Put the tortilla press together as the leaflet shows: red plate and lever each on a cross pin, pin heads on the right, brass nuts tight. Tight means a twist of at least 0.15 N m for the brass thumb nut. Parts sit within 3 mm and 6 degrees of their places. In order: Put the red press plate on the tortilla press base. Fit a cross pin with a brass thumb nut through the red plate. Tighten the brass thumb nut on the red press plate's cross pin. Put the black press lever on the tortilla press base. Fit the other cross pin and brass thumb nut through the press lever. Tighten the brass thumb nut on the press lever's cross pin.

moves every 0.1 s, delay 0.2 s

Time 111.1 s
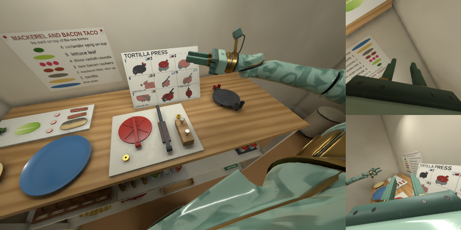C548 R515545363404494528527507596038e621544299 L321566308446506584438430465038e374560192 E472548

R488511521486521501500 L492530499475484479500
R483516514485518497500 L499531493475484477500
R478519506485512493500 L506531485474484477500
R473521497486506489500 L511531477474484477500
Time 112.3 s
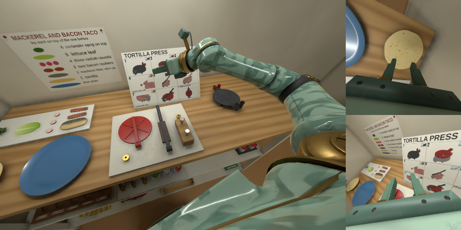C548 R484561365425548546558513580038e595554322 L329598276483597483410478463038e373547221 E472548

R487495491501489489500 L515498459491483480500
R492497495501493493500 L510499474494489487500
R496498498501496496500 L506500486496493493500
R499499499
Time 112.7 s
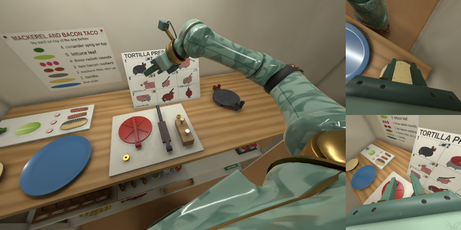C548 R477559361429562533543501590038e584549329 L336598257520593468418498443038e373544220 E472548

hold
hold
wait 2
L501500499
hold
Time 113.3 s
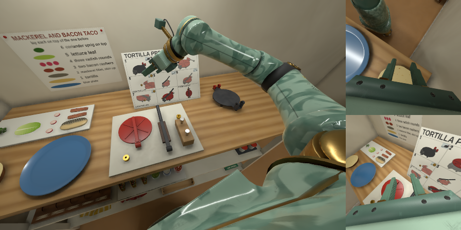C548 R476559360429563532541500591038e582548329 L337598254525591467420500440038e373544220 E472548

hold
L500499499
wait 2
B500497499
B500490496
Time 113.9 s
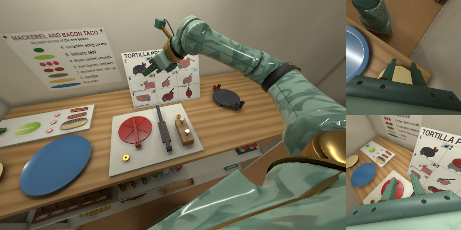C548 R476559360429563532541500591038e582548329 L337598254525591467420500440038e373544219 E472548

B500482492
L503498501 B500474489
B499466486
B499459483
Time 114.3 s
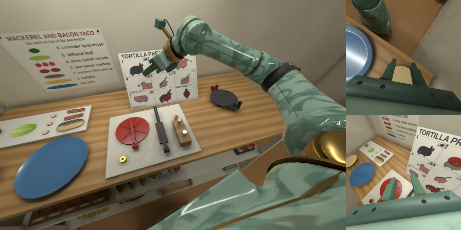C548 R476559360429563532541500591038e583548330 L337599254525591467420500440038e373544220 E472548

B499453480
B499448477
B499443476
B499441475
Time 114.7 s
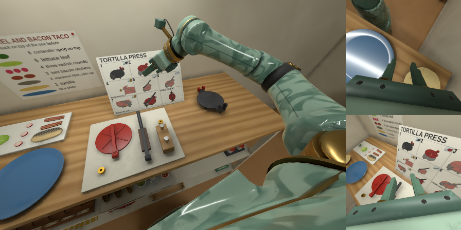C548 R476559360429563532541500591038e583548330 L337599254525591467420500440038e373544219 E472548

B498438474
B498438474
B499437473
B499439474
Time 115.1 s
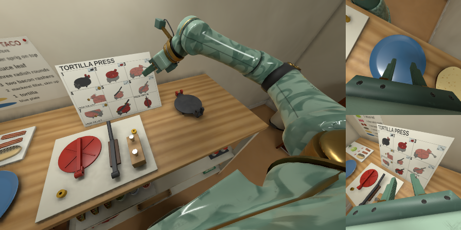C548 R476559360429563532541500591038e582548329 L337598254525591466420500440038e373544219 E472548

B499442476
B499446477
B499451479
B499457481
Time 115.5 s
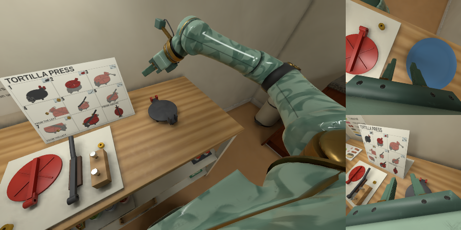C548 R476559360429563532541500591038e582548329 L337598254525591466420500440038e372544219 E472548

B499463484
B499470488
R499499498500500500500 B500477491
B500486494
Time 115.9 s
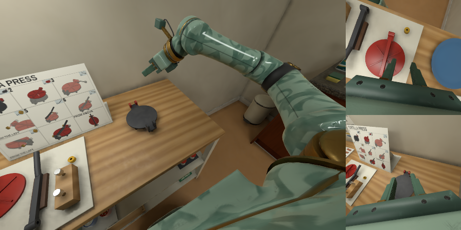C548 R476559360429563532541500591038e582548329 L337598254525591466420499440038e372544219 E472548

hold
hold
hold
hold
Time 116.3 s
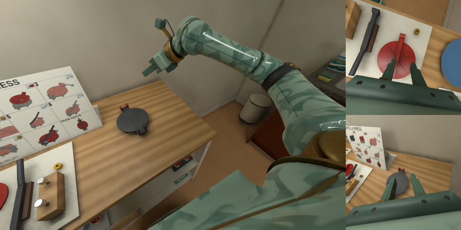C548 R476559360429563532541500591038e582548329 L337598254525591466420499440038e372544219 E472548

hold
hold
hold
E502500
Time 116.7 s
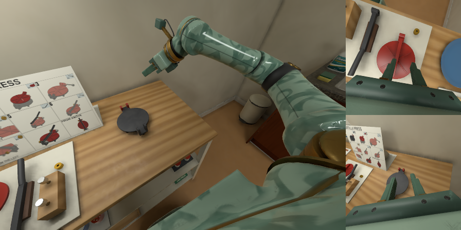C548 R476559360429563532541500591038e582548329 L337598254525591467420500440038e372544219 E472548

E518496
E547490
E581483
E606478
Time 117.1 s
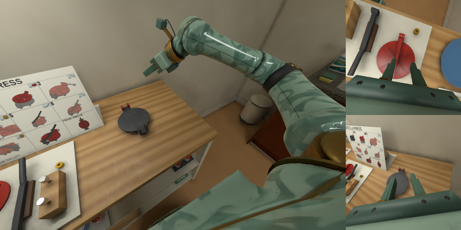C548 R479559361430563533543500590038e584548328 L337598257524591466419500441038e372544222 E473548

E615476
E605478
E577483
hold
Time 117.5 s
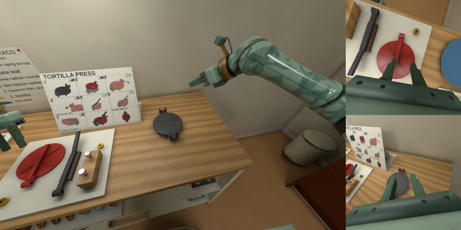C543 R531561358448563558574500567038e616550287 L361600317509591459403500477038e380546271 E496543

hold
hold
hold
hold
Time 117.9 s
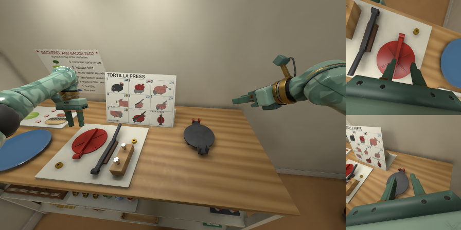C540 R564562345465563569589500545038e627551255 L389602350498591458400500503038e395547300 E511540

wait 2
R503509499 L505505501502500500500
R507519500501500500500 L510511503504501500500
R509523500501501500500 L512518502505501499500
R508521500501501500500 L511524499505501499500
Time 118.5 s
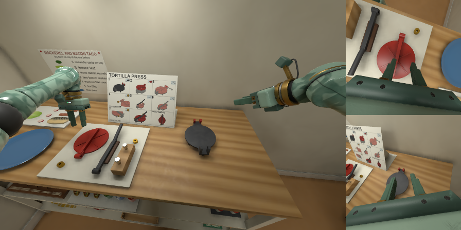C539 R565564345465563569589500545038e628552253 L391603351498591459400500504038e395547301 E511540

R504513499 L506523497
L502517496
L500509497
L500503498
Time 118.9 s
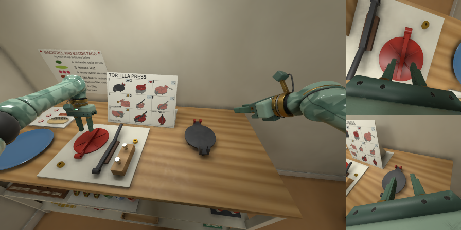C539 R568572345466562571590500544038e629556250 L395612351498594465400500505038e392552298 E511540

hold
hold
hold
hold
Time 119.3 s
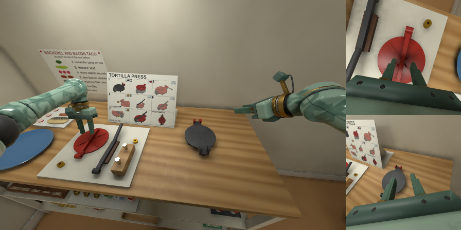C539 R568572345466562571590499544038e629556250 L395614350498594465400500505038e392553297 E511540

L500499500
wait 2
L501503499
L501507498
L500512496
L500515495
L500515495
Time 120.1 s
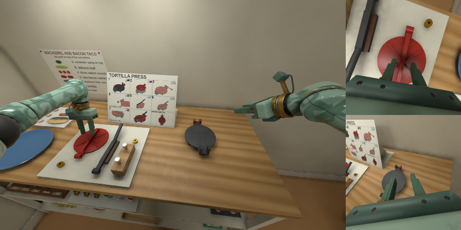C539 R568572345466562571590499544038e629556250 L395616350498594465400500505038e392554297 E511540

L500512496
L499508497
L500505498
L500502499
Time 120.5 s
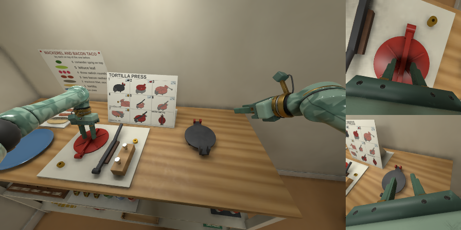C539 R568572345466562571590499544038e629556250 L395622348498594465400500505038e391556296 E511540

hold
hold
L500500500500500501462
hold
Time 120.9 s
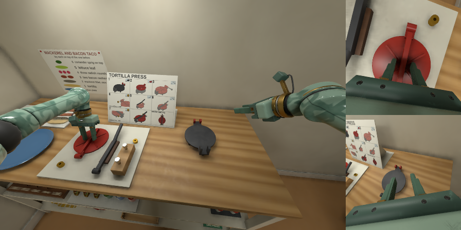C539 R568572345466562571590499544038e629556250 L395624348499594465400500505038e391557296 E511540

hold
hold
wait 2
L500491499
L501481499501501500500
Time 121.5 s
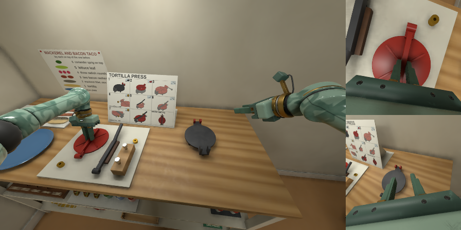C539 R568572345466562571590499544038e629556250 L395624348498594465400500505014e391557296 E511540

R501499498 L507466500501505500500
L517451501500510499500
L530447502500519499500
L541451503500526500500
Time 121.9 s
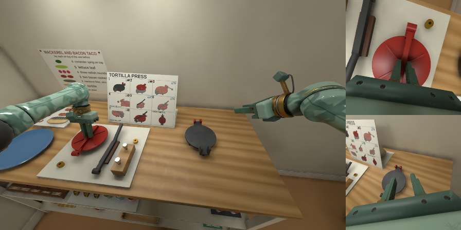C539 R569572345466562571590499544038e629556249 L397616347496594465401500511014e389554294 E511540

L548460503501530500500
L551467504501532499500
L552477503502533499500e519488516
L554487504502533499500e522493516
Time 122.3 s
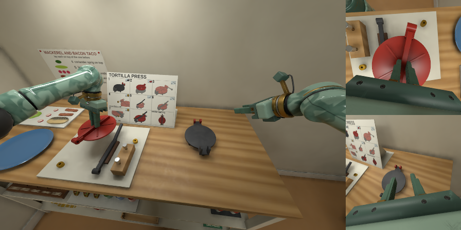C539 R568572345466562571590499544038e629556249 L414598348483594470413500549014e392547298 E511540

L556493504502534499500e526496517
R501499499501500501500 L555495503503534500500e528499517
L556496503503534500500e528504515
L557496503502534499500e531508515
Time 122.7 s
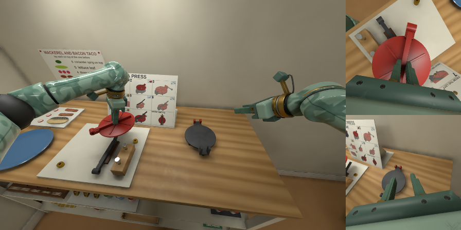C540 R568573345466562571590500544038e629556249 L437595350473595485448499586014e401545304 E511540

R500498498500500500500 L557497504502535499500e533511513
L557496504503535500500e535513511
L557496503503534500500e536515509
L558496503503534499500e537517507
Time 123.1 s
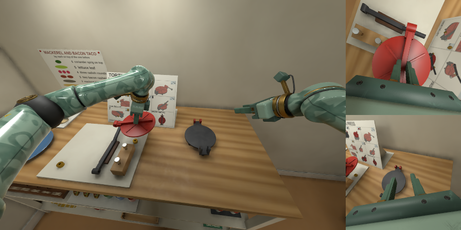C540 R568572345465562571590500544038e629557249 L462596352471596504499495600014e414549311 E511540

L558496503503534499500e537513505
R500499499 L558496503504534500500e537510503
L558495502504534500500e538512501
L559495502503534499500e539515498
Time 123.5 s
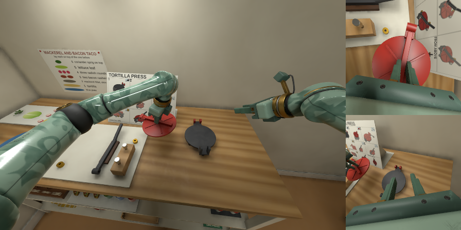C540 R568572345465562571590500544038e629556249 L487597354480596521549491587014e430557314 E511540

L559496502503534499500e539514495
L558496501504534499500e538510494
L554499500504531499500e534507493
L549503500504528499500e529504493
